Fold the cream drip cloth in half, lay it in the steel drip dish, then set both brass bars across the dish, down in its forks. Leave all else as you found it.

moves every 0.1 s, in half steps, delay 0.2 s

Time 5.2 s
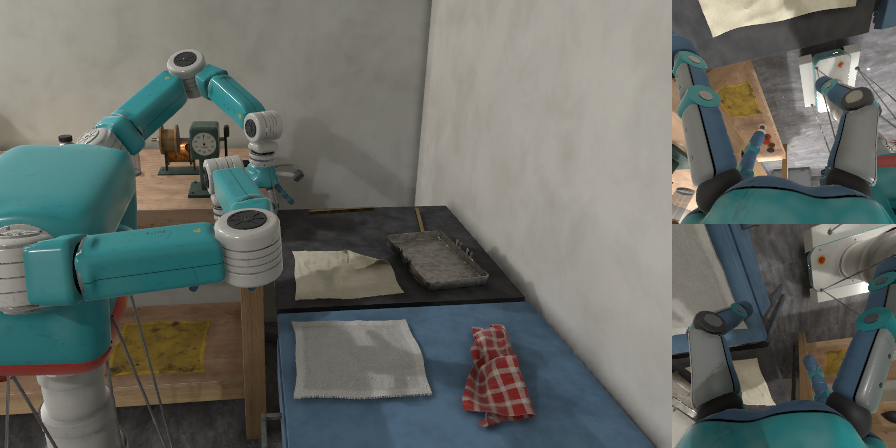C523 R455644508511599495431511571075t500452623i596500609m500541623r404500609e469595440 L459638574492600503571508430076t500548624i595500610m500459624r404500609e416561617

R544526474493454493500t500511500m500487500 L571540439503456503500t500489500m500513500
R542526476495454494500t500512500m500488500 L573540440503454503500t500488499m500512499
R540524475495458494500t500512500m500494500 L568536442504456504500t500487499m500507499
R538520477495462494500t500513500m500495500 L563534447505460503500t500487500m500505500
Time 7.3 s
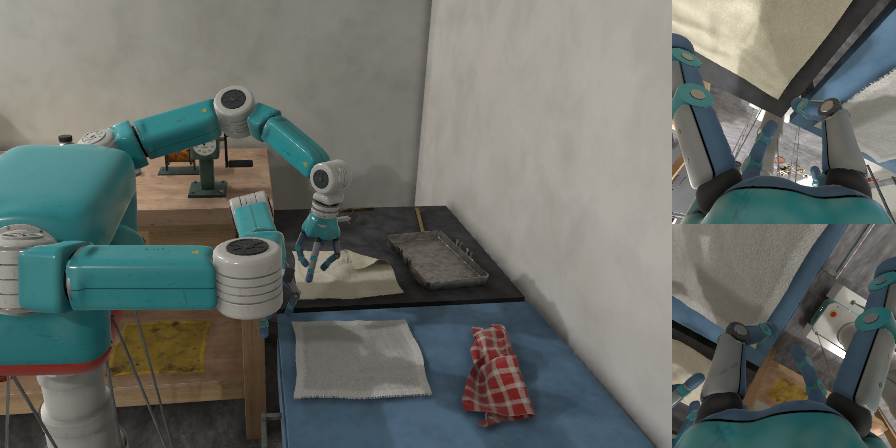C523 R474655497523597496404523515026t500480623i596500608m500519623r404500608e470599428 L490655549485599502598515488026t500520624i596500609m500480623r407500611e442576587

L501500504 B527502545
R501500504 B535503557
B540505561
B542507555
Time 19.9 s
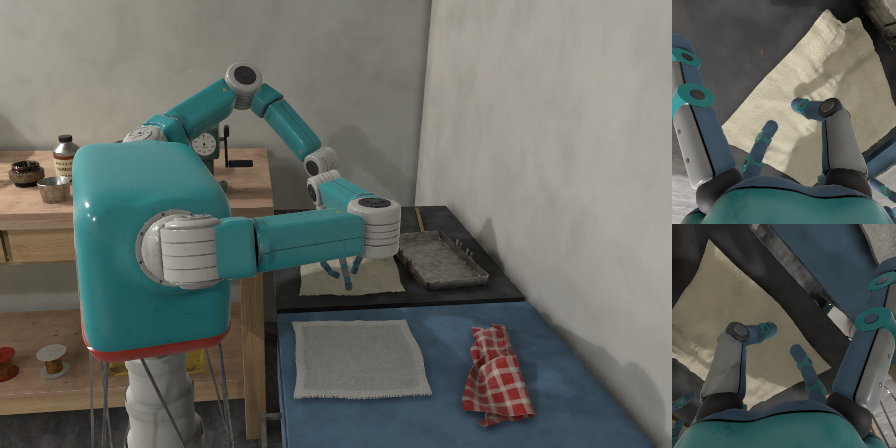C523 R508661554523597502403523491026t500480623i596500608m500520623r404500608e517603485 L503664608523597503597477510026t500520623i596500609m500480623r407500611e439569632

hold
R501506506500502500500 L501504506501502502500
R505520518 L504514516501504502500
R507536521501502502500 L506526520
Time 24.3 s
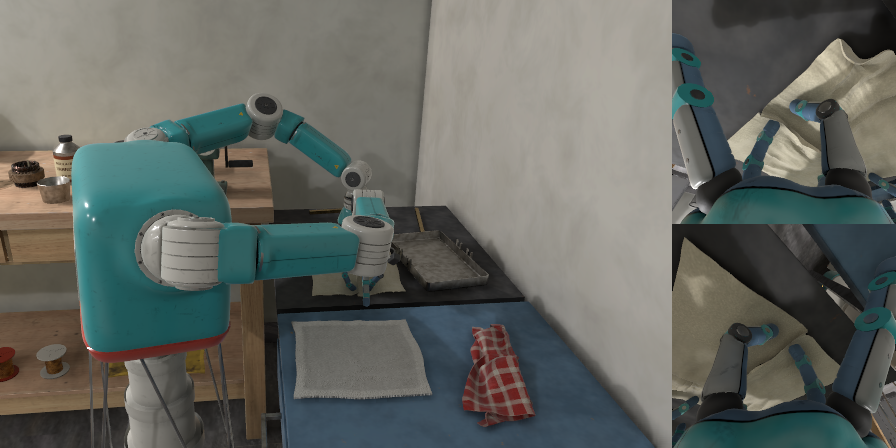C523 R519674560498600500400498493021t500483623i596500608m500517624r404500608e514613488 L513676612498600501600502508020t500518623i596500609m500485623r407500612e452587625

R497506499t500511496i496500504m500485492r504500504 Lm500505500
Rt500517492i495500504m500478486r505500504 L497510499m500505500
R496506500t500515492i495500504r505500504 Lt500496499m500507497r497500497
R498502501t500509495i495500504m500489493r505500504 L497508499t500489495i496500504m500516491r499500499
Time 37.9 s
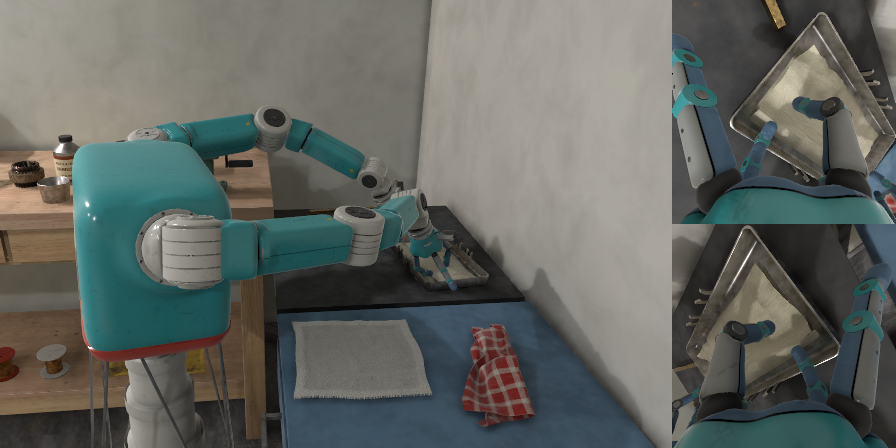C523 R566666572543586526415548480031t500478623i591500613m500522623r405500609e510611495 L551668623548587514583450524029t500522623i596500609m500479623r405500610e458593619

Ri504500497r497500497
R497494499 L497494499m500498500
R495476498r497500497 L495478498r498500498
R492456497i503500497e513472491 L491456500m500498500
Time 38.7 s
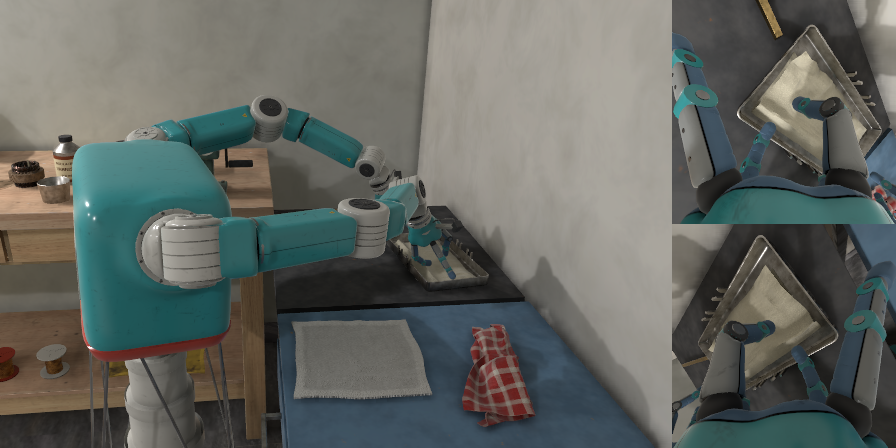C523 R564655571543587525415548480031t500478623i593500612m500522623r407500611e513605491 L548657624547587515583450526031t500522623i596500609m500477623r406500611e455584622

R461470468496504509500 L436484564493462513500
R457476466496504509500 L433490571493458513500
R457478464496506509500 L432494573491454514500e471482522
R455478465496506509500 L430496574489450513500
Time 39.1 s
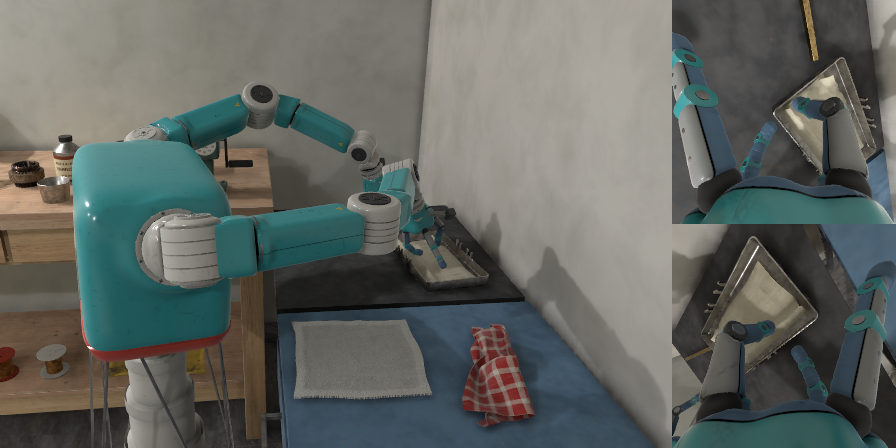C523 R556649565538590522411542482031t500478623i593500611m500522623r407500611e517601483 L535654637535591522577459549030t500522623i596500609m500478623r406500611e448579628

R455478465497504511500 L432494573486446512500
R455478465497504511500 L430494574484444513500
R457478466496506509500 L431494576481440512500
R458478466496506509500e508480476 L433496575480438510500
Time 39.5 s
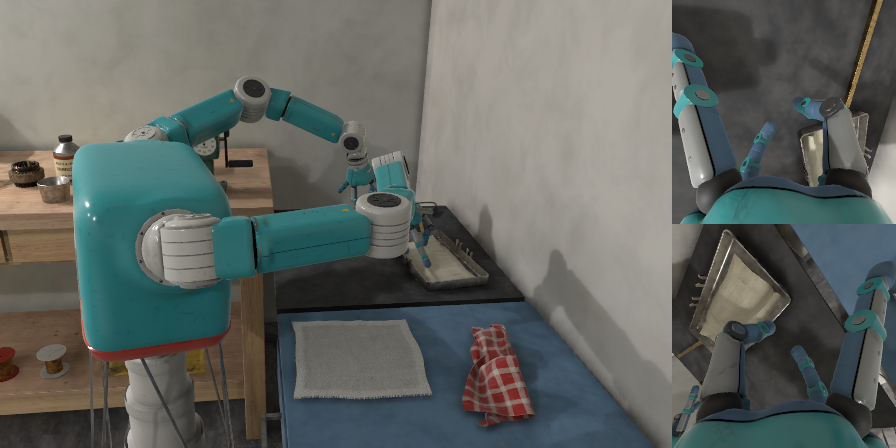C523 R546645557533593518408536484031t500478623i593500611m500522623r407500611e521598476 L520653653517596523554471579030t500522623i596500609m500478623r406500611e443577633

R458478467496504509500e507482478 L434496572479436507500
R460480467496504509500 L437494569478434505500
R465482471496504509500 L442496562478438505500
R469484475497504508500 L452496554481446503500
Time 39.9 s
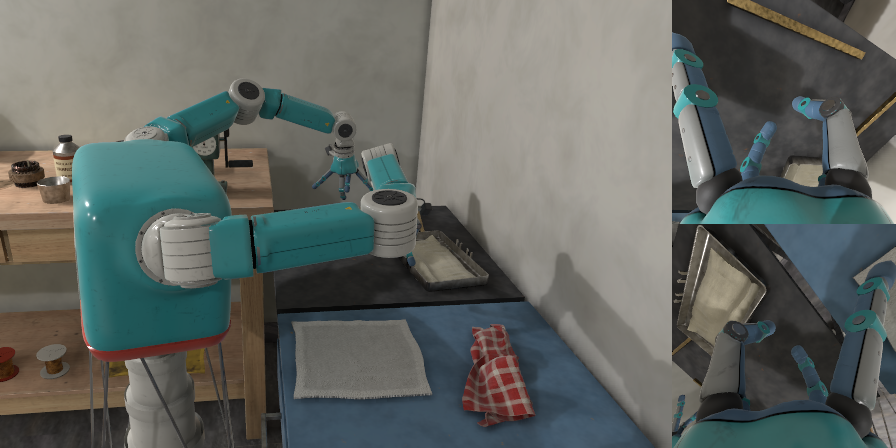C523 R537641550528595514405529487031t500478623i593500611m500522623r407500611e522595471 L506653669503599512511488599030t500522623i596500609m500478623r406500611e438581638

R476486481497502506500 L462496540485460501500
R482490487497502504500 L474496527491472500500
R490492494 L487496514496486500500
R496496497 L495496503
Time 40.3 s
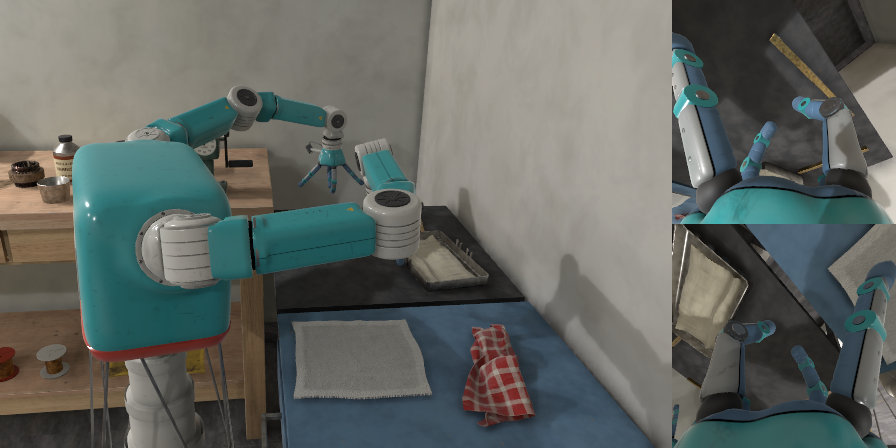C523 R532638546524597512404525488031t500478623i593500611m500522623r407500611e523594468 L497653678500600501479499598030t500522623i596500609m500478623r406500611e436585640

L499496498500500500500
hold
hold
hold
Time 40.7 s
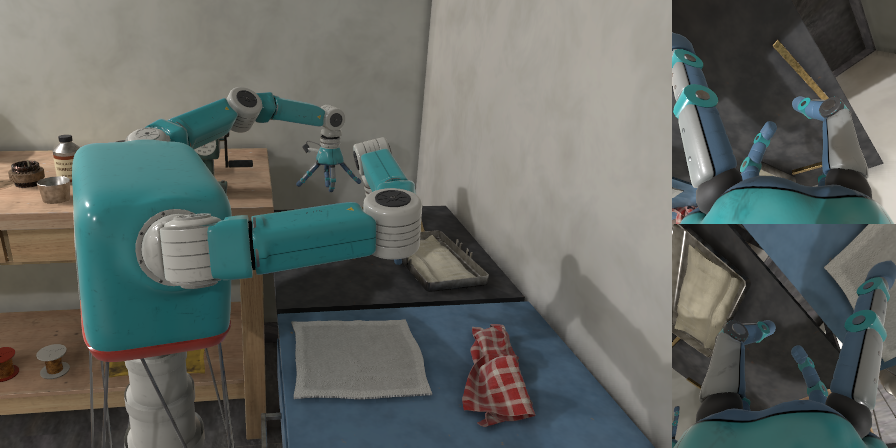C523 R532638546523597511404525489031t500478623i593500611m500522623r407500611e523594468 L497653678500600500477500597030t500522623i596500609m500478623r406500611e436586640

L496498500
R499498498 B500500499
R498498496 L496496502 B500500497
R499496494 B499500496
R501496493500502500500 L498496501500498500500 B499500494
R499496494 L493496504 B499500493
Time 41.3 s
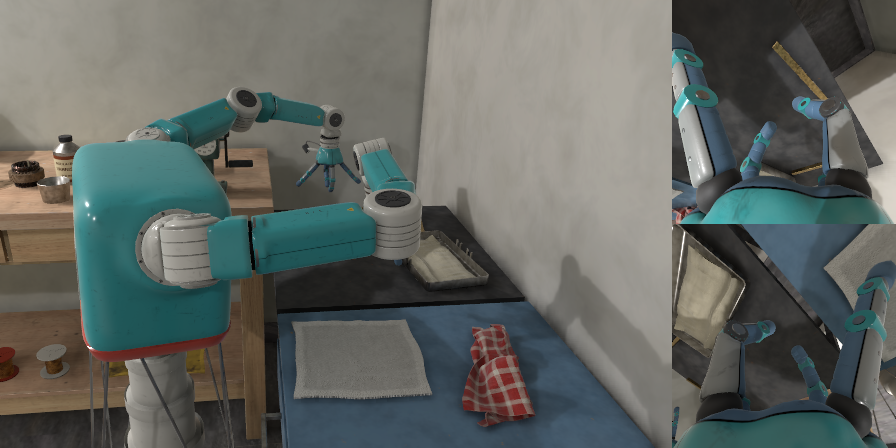C523 R532638545523597511404525489031t500478623i593500611m500522623r407500611e523594467 L497653678500600500478500597030t500522623i596500609m500478623r406500611e436586640

R499498494 L491498505 B499500492
R499498494 L489498506500498500500 B499499491
R499496494500502500500 L488496507 B498499490
R500496496 L484496509500498500500 B498499490
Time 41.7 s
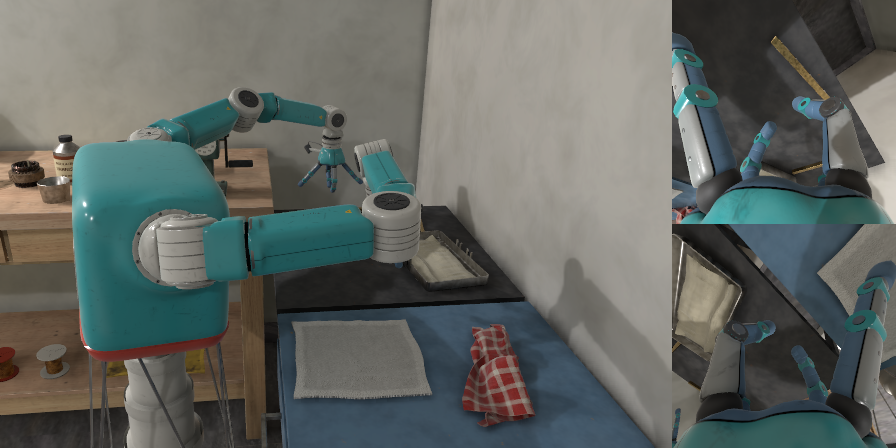C523 R533638541524597511403525492031t500478623i593500611m500522623r407500611e522594464 L499653678500600500478500598030t500522623i596500609m500478623r406500611e437586640

R499496494 L480496509500496500500 B498498489
R502498495 L479496512 B498498488
R500498493 L479496512500496500500 B498497487
L478496513500496500500 B498497486
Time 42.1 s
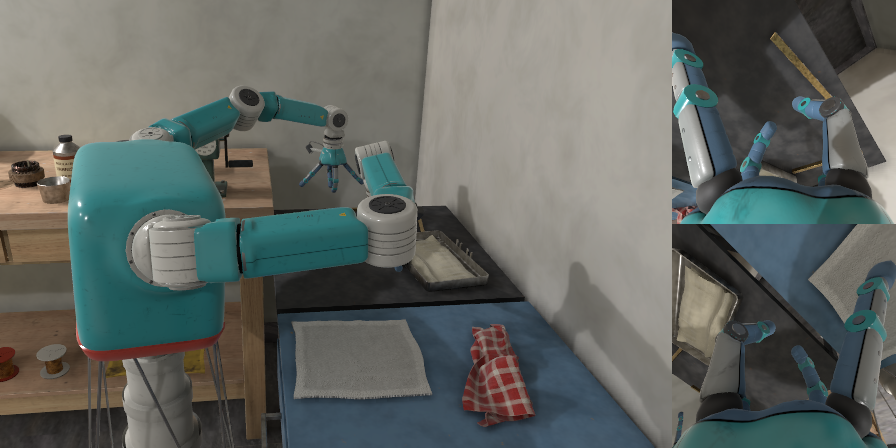C523 R533638536524597510403524495031t500478623i593500611m500522623r407500611e519594459 L499653677500600500479500598030t500522623i596500609m500478623r406500611e438585641

R499496494500502500500 L476498514500494500500 B497496485
R500496493 L473498514500494500500 B497496484
R499498491 L470496516502494499500 B497495482
R500498493 L474496514500496500500 B497494481
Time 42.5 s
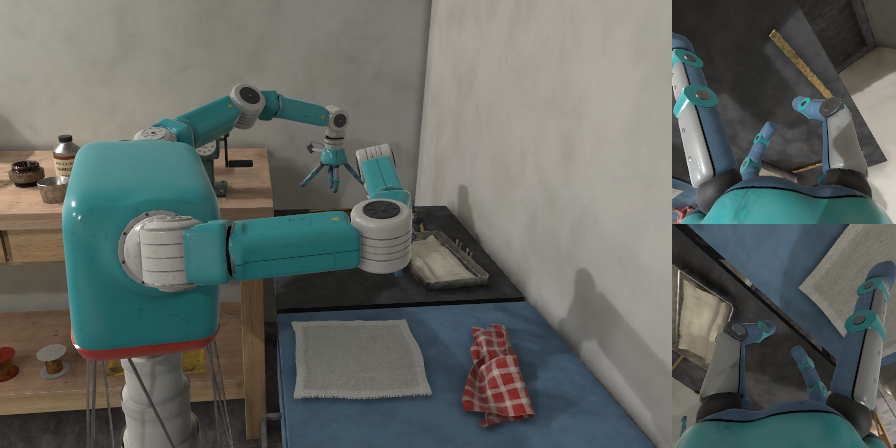C523 R533638530524597509403524500031t500478623i593500611m500522623r407500611e516594454 L500653677500600500479500598030t500522623i596500609m500478623r406500611e438584643

R500498493500502500500 L472498519500494500500 B497494481
R500496493 L469498518500494500500 B496493480
R500496493 L465496519500494500500 B496492479
R499496491 L462496519500492500500 B496492477
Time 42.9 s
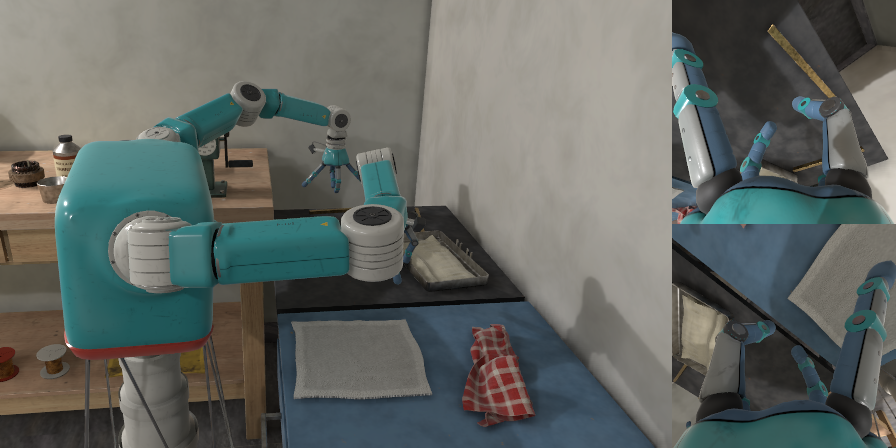C523 R533638523525597507403524505031t500478623i593500611m500522623r407500611e513594448 L501653677500600500480500598030t500522623i596500609m500478623r406500611e438582644

R500498490 L465498520500492500500 B495491477
R500498493 L462498523500492500500 B495490476
R497496492500502500500 L460496523500494500500 B495489474
R500498490 L463496522500494500500 B495488474
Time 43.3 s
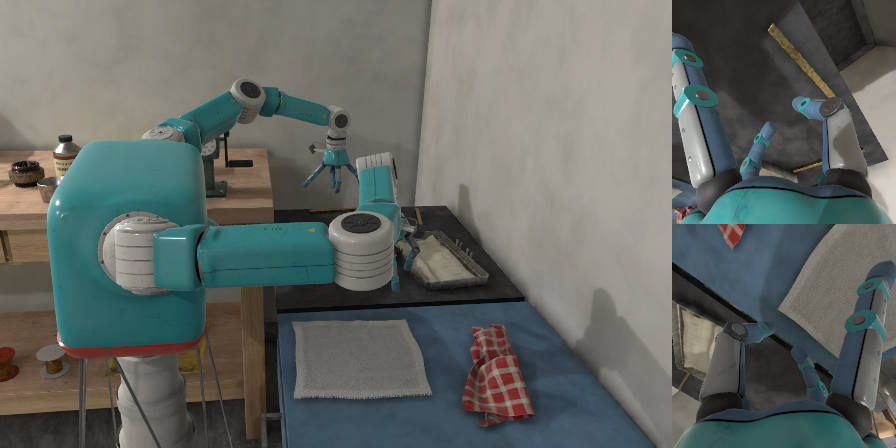C523 R532638515525597506404524511031t500478623i593500611m500522623r407500611e507594441 L501653677500600500479500598030t500522623i596500609m500478623r406500611e438581646

R501498492 L461498525500492500500e470490511 B495487472
R499496490 L460496524500492500500e472490510 B495487471
R499498490 L457496524500492500500e468492512 B495486471
R498498491500502500500 L455498527500492500500 B495485469
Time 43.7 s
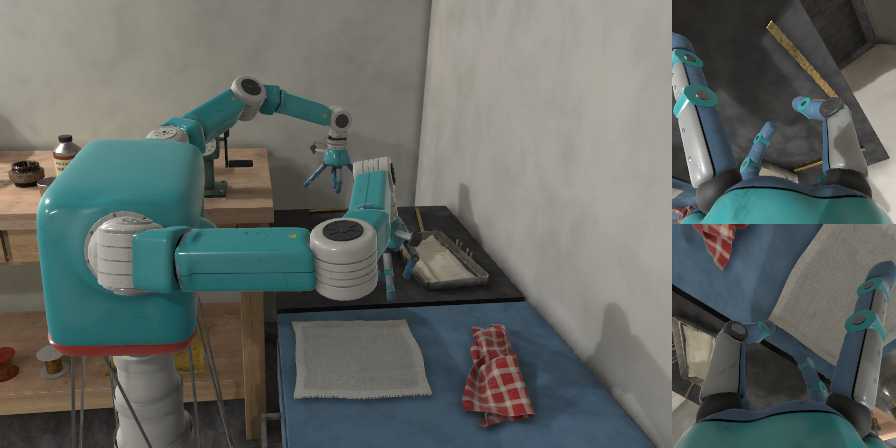C523 R531638505525597504405524518031t500478623i593500611m500522623r407500611e501594433 L502653676500600500480500598030t500522623i596500609m500478623r406500611e438579647

R497496494 L455498528500490500500 B495484469
R499496493 L454498528500490500500 B495483468
R497496492 L452498528500490500500 B495482467
R497496492 L452496526500492500500 B495481466
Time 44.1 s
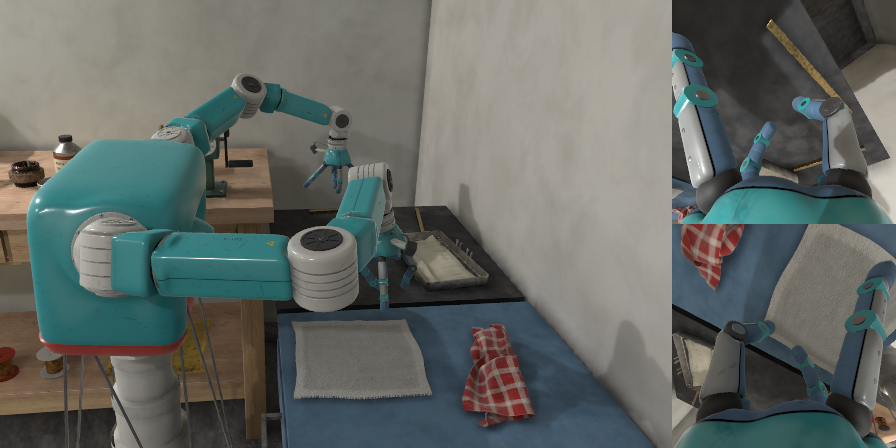C523 R528638495525597502406524525031t500478623i593500611m500522623r407500611e494594426 L502653676500600500480500598030t500522623i596500609m500478623r406500611e438578649

R497498492 L451496529500492500500 B496480465
R498498490500502500500 L453498528500490500500 B496479463
R499498492 L454498529500490500500 B496478465
R498496496 L447498532500490500500 B496477463
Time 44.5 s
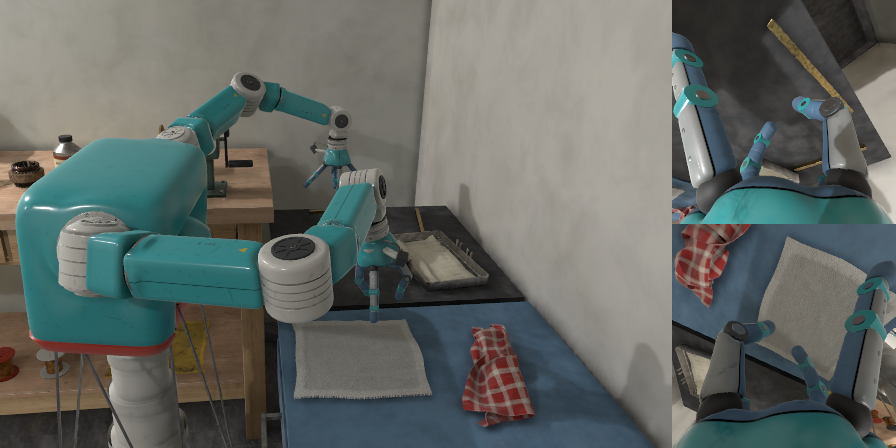C523 R525638486526597500408524531031t500478623i593500611m500522623r407500611e487594420 L503653676500600500481500598030t500522623i596500609m500478623r406500611e438577650

R495494493 L448496530500490500500 B497476461
R496498492 L449496529500490500500 B498475461
R499498492 L451498529500492500500 B498474462
L448500532500490500500 B498473463
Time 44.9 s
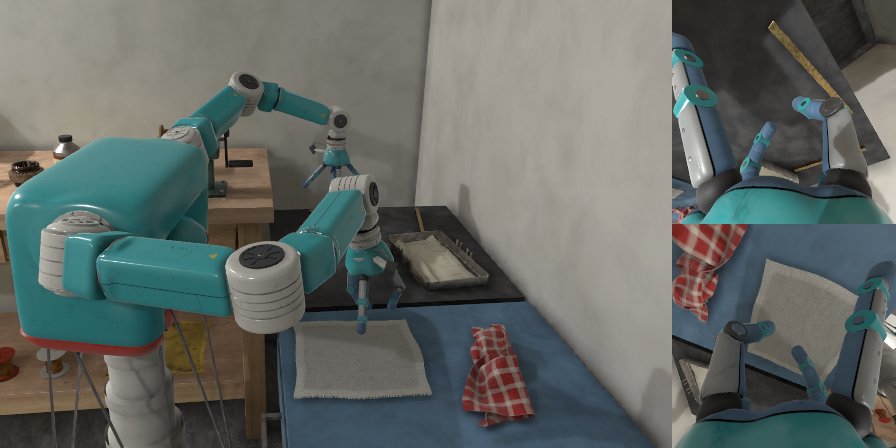C523 R520638475525597498411524539031t500478623i593500611m500522623r407500611e475595412 L502652675500600500481500598030t500522623i596500609m500478623r406500611e437577651

R496496499 L443498536500490500500 B498473460
R494496494501502498500 L449496529500490500500 B499472458
R498498489 L455496526500490500500 B500471458
L455498528500490500500 B501470461
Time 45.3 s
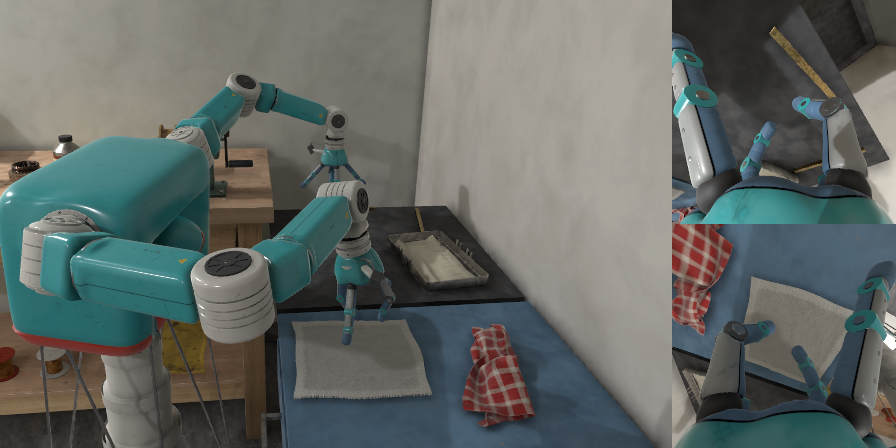C523 R514638466526597496415524546031t500478623i593500611m500522623r407500611e465595406 L501653676500600500481500598030t500522623i596500609m500478623r406500611e436578653

R502498501 L443500539500490500500 B500470465
R502498508498498499500 L433498543500488500500 B500468469
L430498542500488500500 B500468464
R497496496 L450496528500490500500 B500467464
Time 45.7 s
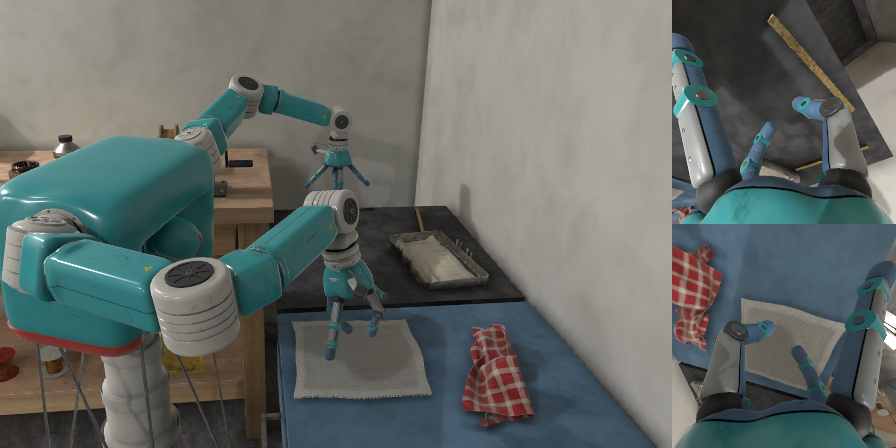C523 R510638458525597494418524552031t500478623i593500611m500522623r407500611e455595402 L501653676500600500480500598030t500522623i596500609m500478623r406500611e435580653

L453500529500490500500 B500467467
L448498531500490500500 B500466466
R497496501 L446496533500490500500 B500465469
R500498500500498500500 L448498532500490500500e456512508 B499464469
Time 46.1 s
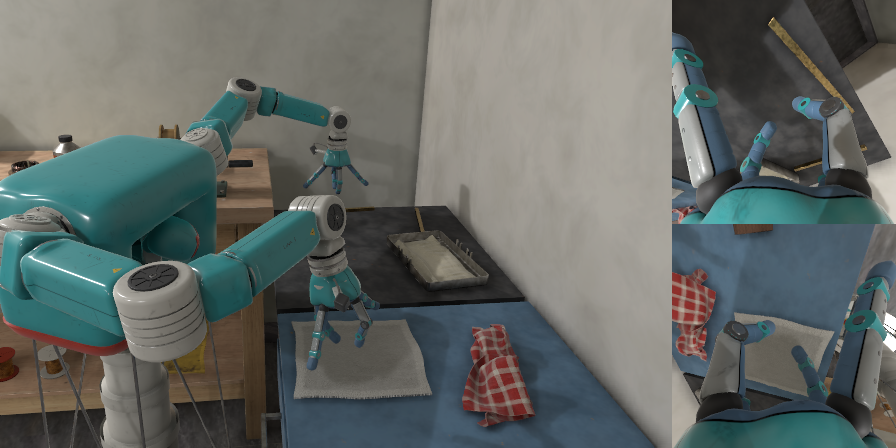C523 R505638449525597492423525558031t500478623i593500611m500522623r407500611e446595398 L502653675500600500480500598030t500522623i596500609m500478623r406500611e435581653

L450498529500492500500 B499463468
R494496498500500500500 L453498527500492500500 B499463465
R495496492 L463498520500494500500 B500462466
R499500496 L460500524500492500500 B500462469
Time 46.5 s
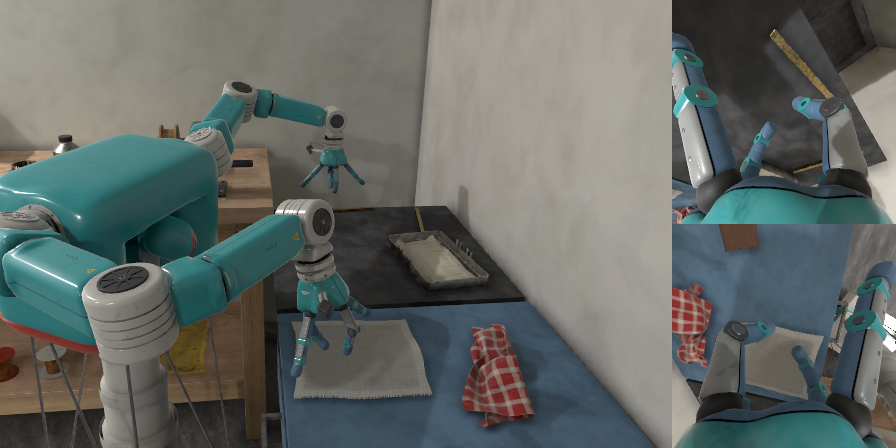C523 R500638444525596491425525562031t500478623i593500611m500522623r407500611e440595397 L500653676500600500480500598030t500522623i596500609m500478623r406500611e433583653

R502498501 L455498530500492500500 B500461473
R503498509500498500500 L441498537499488502500 B499460476
L447498533500490500500 B499459474
R498496501 L458498525500492500500 B499459471
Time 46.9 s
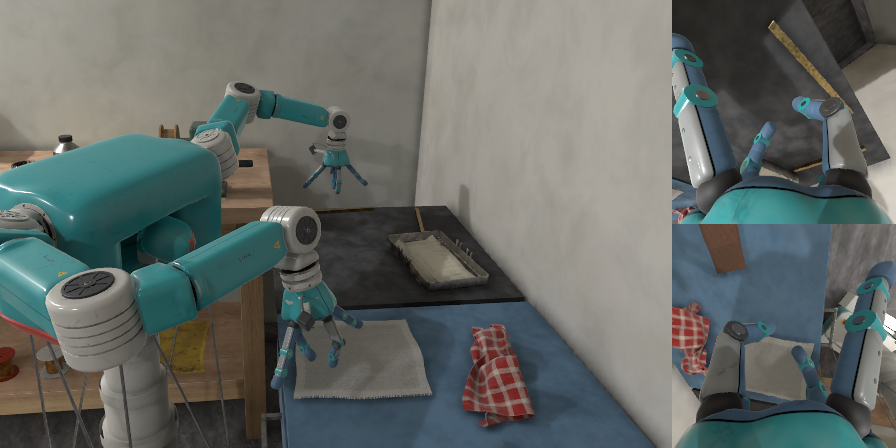C523 R495639438524597490429524566031t500478623i593500611m500522623r407500611e430595394 L499653677500600500479500598030t500522623i596500609m500478623r406500611e433583652

R498498493 L473498516500496500500 B500459472
L468498519500494500500 B500458474
R502496502 L464498523500494500500 B500458480
R506496509500496500500 L450498532500490500500 B499457483
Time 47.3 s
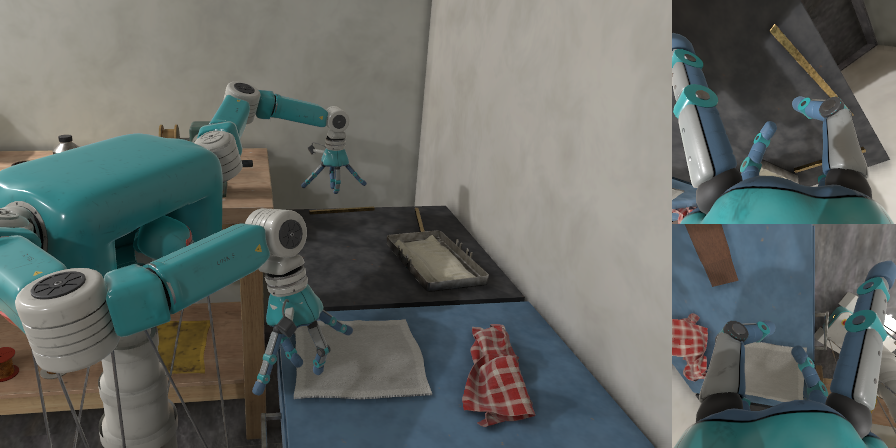C523 R489638432523597488434524571031t500478623i593500611m500522623r407500611e422595392 L502653675500600500481500598030t500522623i596500609m500478623r406500611e436583650

R502494509 L455498528498492500500 B499457481
R498496502 L468498518498494500500 B499456477
R497500493500502500500 L482498507 B500456480
R500500500500500500500 L477498514502496500500 B500456482
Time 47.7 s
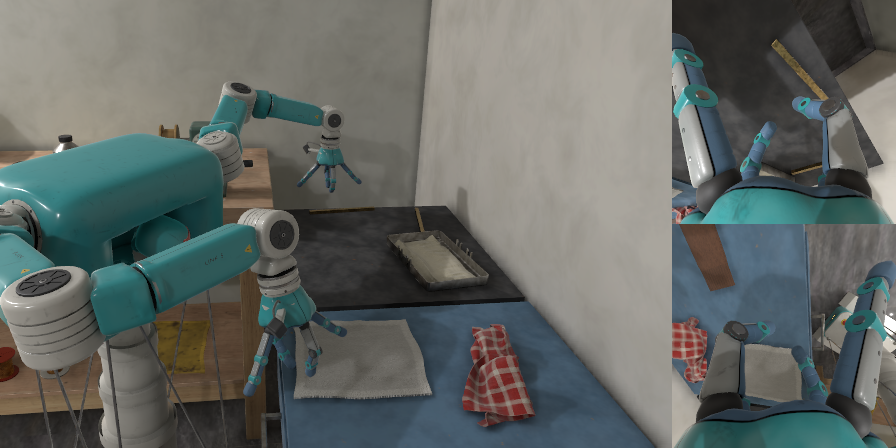C523 R486638430523597488435525572031t500478623i593500611m500522623r407500611e418595393 L498653677500600499478501598030t500522623i596500609m500478623r406500611e434583649

R501496506 L470498519500494500500e480506501 B500455487
R506496511500496500500 L462498525500492500500 B500455490
L469498518 B500455488
L478498513500498500500e488492498 B500454489
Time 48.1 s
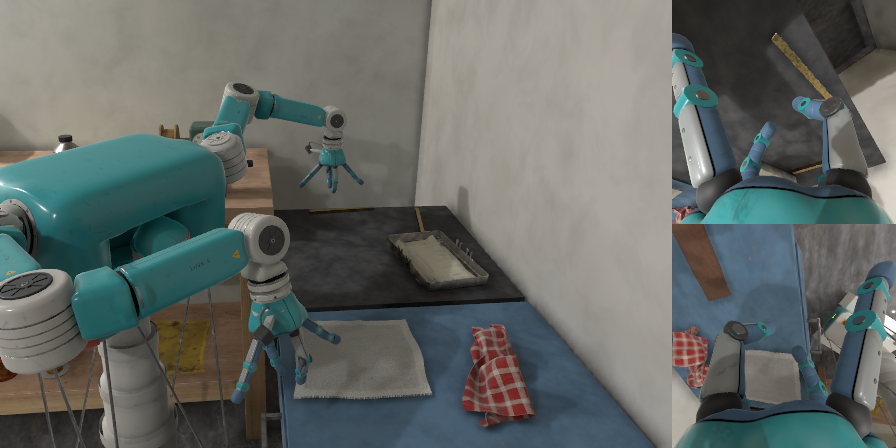C523 R484638428522597487437524573031t500478623i593500611m500522623r407500611e415595392 L498653678500600500478500597030t500522623i596500609m500478623r406500611e434583648

R500496502 L483498510500496500500e496484497 B500454490
L483498510e499480496 B500454492
R501498504 L485498508500498500500e499482496 B500453493
R501498504500498500500 L487498508500498500500e499486496
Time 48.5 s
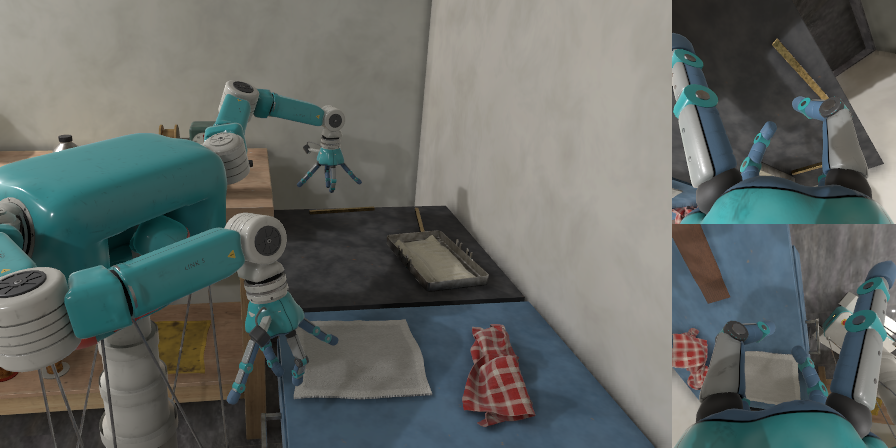C523 R483638427522597487437524574031t500478623i593500611m500522623r407500611e412595393 L497653678500600500477500597030t500522623i596500609m500478623r406500611e434581647

L489498507e498488496 B501453496
R502498504 L489498507500498500500e498488496
R505496507500498500500 L487498507e498486496
R505496509 L485498508500498500500e498486496
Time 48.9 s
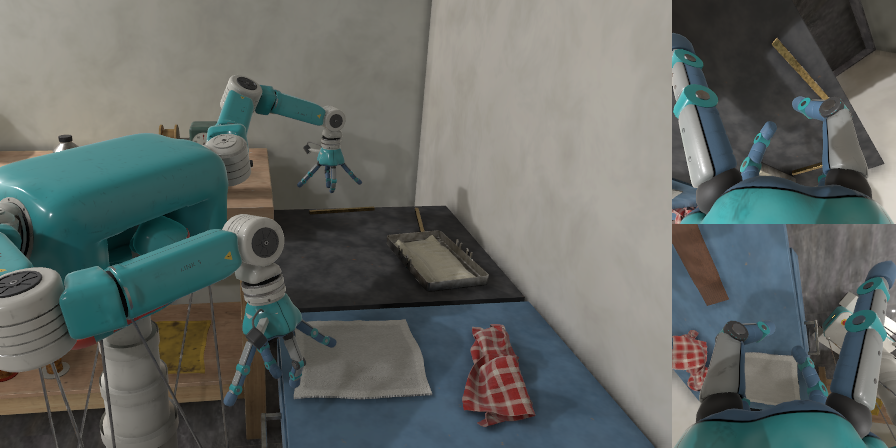C523 R482639426522597487438524575031t500478623i593500611m500522623r407500611e411595393 L497653678500600500477500597030t500522623i596500609m500478623r406500611e436578645

R503498506500498500500 L489498505e498490496
R502498502 L494498503e500494498
hold
hold
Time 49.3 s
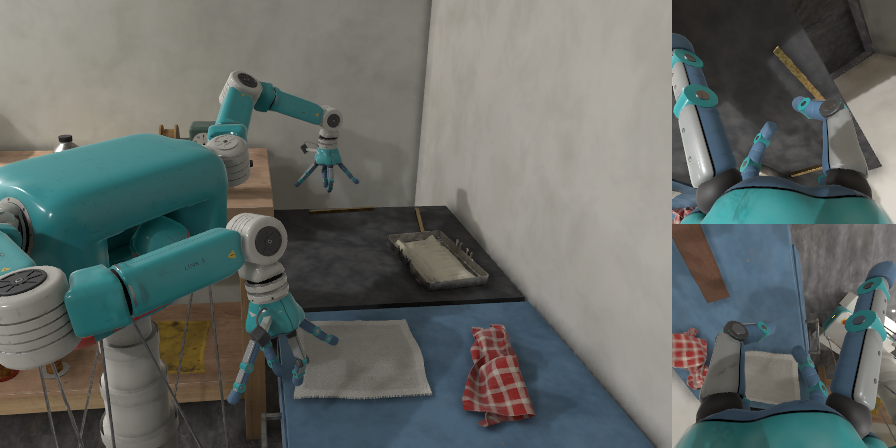C523 R484638427522597487437524574031t500478623i593500611m500522623r407500611e412595394 L495653679500600500476500597030t500522623i596500609m500478623r406500611e436576645

hold
R496496500 L502496500
R496498498 L504496498
R500498500 L500500502 B500500500
